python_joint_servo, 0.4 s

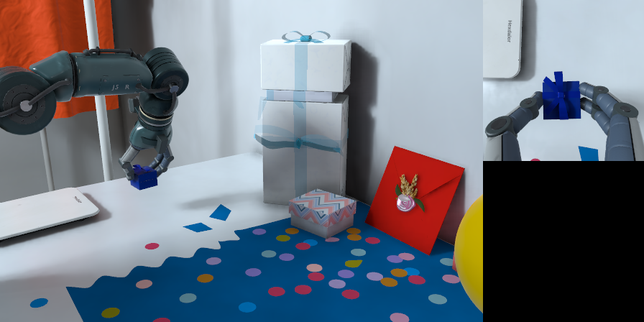R joints -90 87 76 20 29 88 -7, 513 270 89, -6 48 -88, 99 12 0, 35, tips 0 -27 123, 10 22 123, -10 22 123. Torso joints 593. Camera 201 -658 424, 47 82 -32, 86 -50 -3
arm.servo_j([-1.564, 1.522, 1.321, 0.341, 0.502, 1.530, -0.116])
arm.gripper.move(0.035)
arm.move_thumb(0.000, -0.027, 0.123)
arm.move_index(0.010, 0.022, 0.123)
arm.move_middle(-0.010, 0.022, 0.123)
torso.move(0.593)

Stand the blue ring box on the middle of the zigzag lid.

arm.servo_j([-1.446, 1.500, 1.289, 0.357, 0.502, 1.447, 0.077])
arm.gripper.move(0.020)
arm.move_thumb(0.000, -0.020, 0.121)
arm.move_index(0.010, 0.018, 0.122)
arm.move_middle(-0.010, 0.018, 0.122)
